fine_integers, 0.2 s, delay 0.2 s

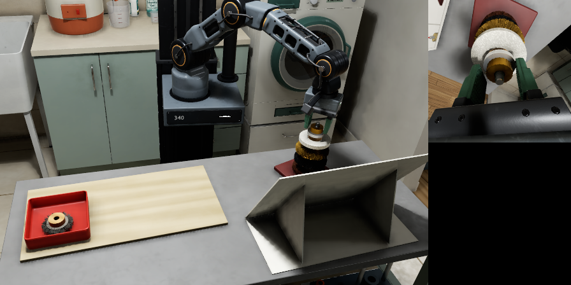R 517 335 189, 0 -1 -100, -57 -82 1, 46. Camera 1489 -114 814, -82 12 -57, 12 99 4
51706,33532,18929,29921,-9323,-38,4571

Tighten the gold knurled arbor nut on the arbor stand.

51661,33473,18907,29914,-9341,-40,51
